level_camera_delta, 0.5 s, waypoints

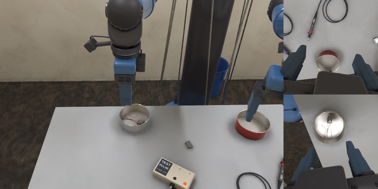R -36 434 503, 0 100 0, -5 0 -100, 60. L 294 398 370, 0 100 0, -95 0 32, 94. Base. Camera 555, 0 66 75, 100 0 0

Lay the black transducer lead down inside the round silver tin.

R500500500500500500510 L500500500 B500500500
